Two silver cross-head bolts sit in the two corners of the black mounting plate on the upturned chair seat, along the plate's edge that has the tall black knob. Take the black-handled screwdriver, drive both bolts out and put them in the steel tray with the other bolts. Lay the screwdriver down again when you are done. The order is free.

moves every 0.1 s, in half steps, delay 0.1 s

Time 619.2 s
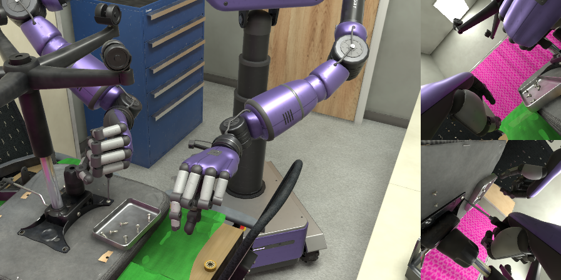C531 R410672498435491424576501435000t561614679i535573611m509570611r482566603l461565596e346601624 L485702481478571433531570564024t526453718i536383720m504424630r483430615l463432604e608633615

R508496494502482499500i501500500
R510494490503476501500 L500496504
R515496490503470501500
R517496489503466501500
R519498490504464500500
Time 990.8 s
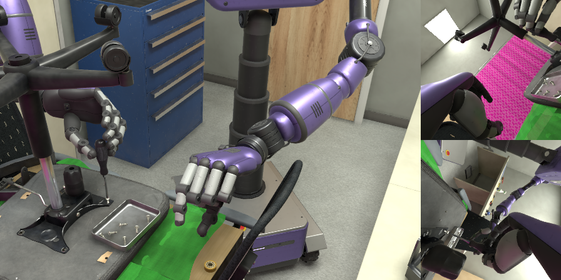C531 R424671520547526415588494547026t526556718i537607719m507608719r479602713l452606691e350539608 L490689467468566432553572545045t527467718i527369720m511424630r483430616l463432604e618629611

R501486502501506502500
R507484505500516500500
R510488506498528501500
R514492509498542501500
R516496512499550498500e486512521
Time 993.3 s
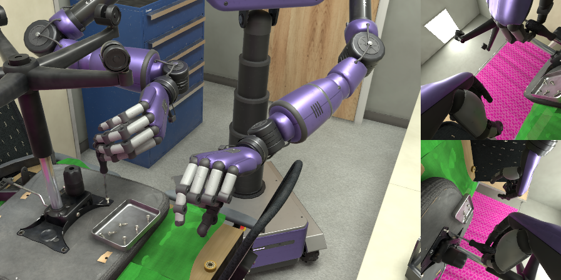C531 R427670519415527454546496412026t527555718i537607719m507607719r479602713l452606691e360631624 L490689467468566432553572545045t527467718i527369720m511424630r483430616l463432604e618629611

hold
hold
hold
hold
R499498507
R500498509
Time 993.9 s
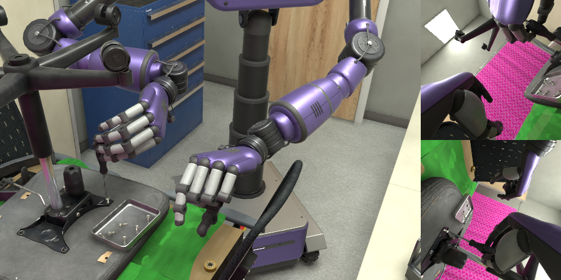C531 R427670519416527453547495412026t527555718i537607719m507607719r479602713l452606691e360631625 L490689467468566432553572545045t527467718i527369720m511424630r483430616l463432604e618629611

Rt503527492m500493498
hold
R499498503
hold
hold
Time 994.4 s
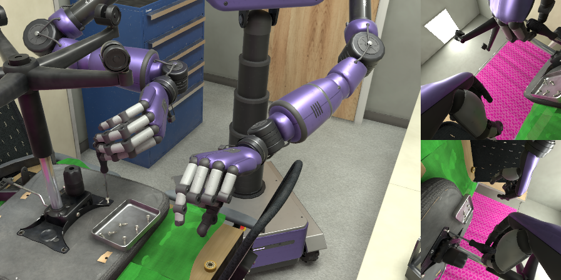C531 R427670520416527453547495412026t527555718i537607719m507607719r479602713l452606691e360631625 L490689467468566432553572545045t527467718i527369720m511424630r483430616l463432604e618629611

R498500501
hold
R496504502
R497504504
R499502503
hold
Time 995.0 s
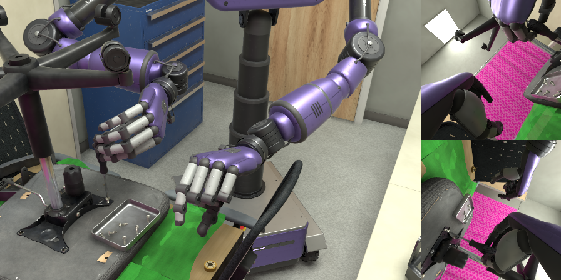C531 R427671520416527453547494412026t526555718i537607719m507608719r479602713l452606691e360631625 L490689467468566432553572545045t527467718i527369720m511424630r483430616l463432604e618629611

hold
hold
R499498503
R499494503
R498494501
R500496500
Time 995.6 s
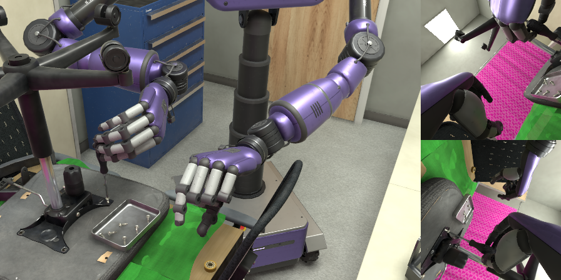C531 R427670520416527453547495412026t527555718i537607719m507608719r479602713l452606691e360631625 L490689467468566432553572545045t527467718i527369720m511424630r483430616l463432604e618629611

R500498500
hold
hold
hold
hold
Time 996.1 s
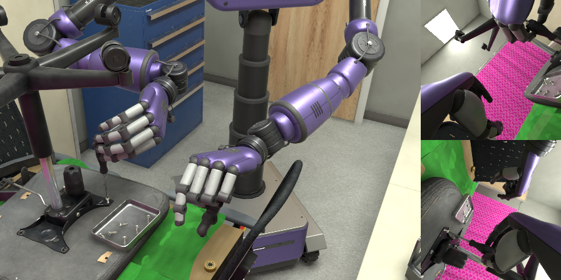C531 R427670519416527453547495412026t527555718i537607719m507608719r479602713l452606691e360631625 L490689467468566432553572545045t527467718i527369720m511424630r483430616l463432604e618629611

hold
R499500503
R500502504
R500504504
R499504503
hold
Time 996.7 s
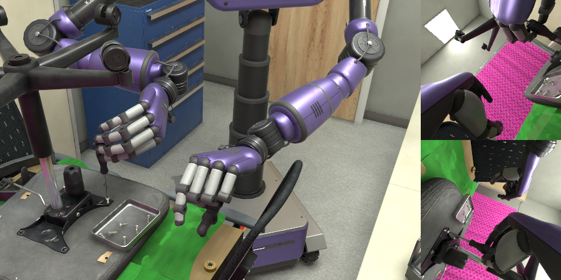C531 R427671519416527453547495412026t526555718i537607719m507608719r479602713l452606691e360631625 L490689467468566432553572545045t527467718i527369720m511424630r483430616l463432604e618629611

hold
hold
hold
R494502506500488500500
R493504508500476500500
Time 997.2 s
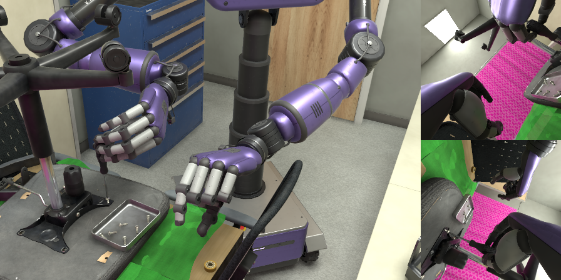C531 R427671519417526451550495413026t526555718i537607719m507608719r479602713l452606691e358629626 L490689467468566432553572545045t527467718i527369720m511424630r483430616l463432604e618629611

R490506512500468500500
R488506511500464500500
R487504509502464499500
R487504509503466501500
R486504508503468501500
